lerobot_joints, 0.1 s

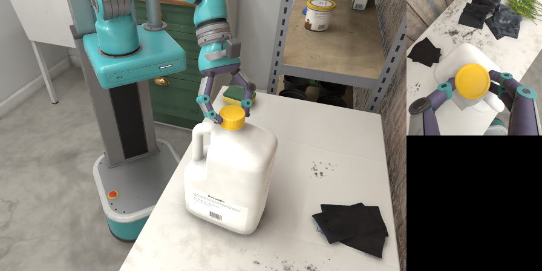R joints -8 49 50 -24 55 93, 694 57 265, 58 -5 -81, -9 -100 0, 39, tips 0 -29 121, 10 25 122, -10 24 122. Torso joints 575. Camera 1078 -181 606, -68 33 -66, 44 90 0
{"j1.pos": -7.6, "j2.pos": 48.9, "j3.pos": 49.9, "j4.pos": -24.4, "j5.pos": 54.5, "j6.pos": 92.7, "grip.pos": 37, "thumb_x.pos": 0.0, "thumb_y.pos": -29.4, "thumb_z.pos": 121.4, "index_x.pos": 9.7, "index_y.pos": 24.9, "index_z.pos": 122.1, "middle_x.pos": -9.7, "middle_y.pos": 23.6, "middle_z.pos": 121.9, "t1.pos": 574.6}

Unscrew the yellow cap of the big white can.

{"j1.pos": -7.9, "j2.pos": 50.5, "j3.pos": 46.9, "j4.pos": -27.8, "j5.pos": 57.7, "j6.pos": 96.9, "grip.pos": 35, "thumb_x.pos": 0.0, "thumb_y.pos": -29.5, "thumb_z.pos": 121.4, "index_x.pos": 9.7, "index_y.pos": 26.5, "index_z.pos": 122.1, "middle_x.pos": -9.7, "middle_y.pos": 25.1, "middle_z.pos": 121.9, "t1.pos": 574.2}
